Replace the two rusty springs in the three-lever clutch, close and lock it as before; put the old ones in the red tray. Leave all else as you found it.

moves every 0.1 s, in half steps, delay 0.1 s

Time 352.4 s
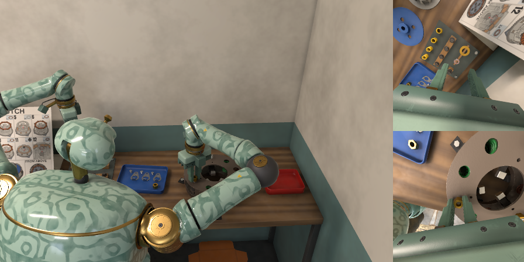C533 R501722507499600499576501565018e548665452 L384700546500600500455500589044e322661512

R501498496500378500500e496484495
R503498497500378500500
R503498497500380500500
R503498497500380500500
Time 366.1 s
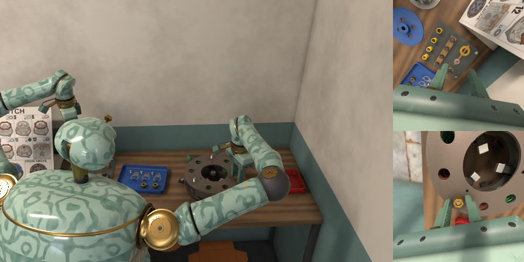C533 R540723509499600499465501594030e553666439 L385700546500600500455500589044e322661512

R499498498500624500500
R500498500500624500500
R499500498500624500500
R499500498499624498500
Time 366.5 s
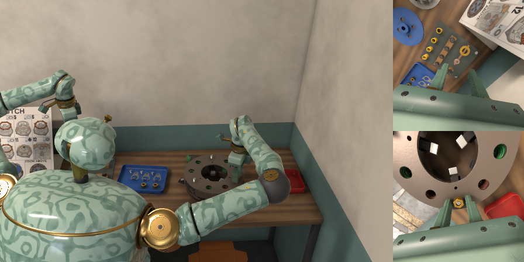C533 R540723509499600499551502586030e554668439 L385700546500600500455500589044e322661512

R499498498499626498500e501504502
R500498500500624500500
R500498500502624499500
R499500498500624500500
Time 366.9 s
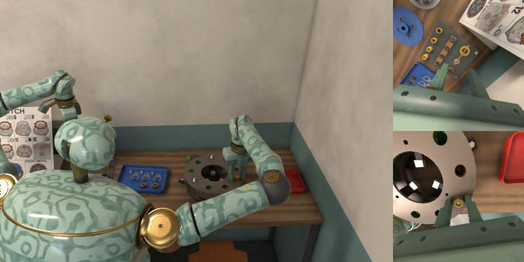C533 R540723509499600498599501514030e554670439 L384700546500600500455500589044e322661512

R499498498500624500500
R500500500499624498500e501506502
R499500498499624498500
R497498499500624500500
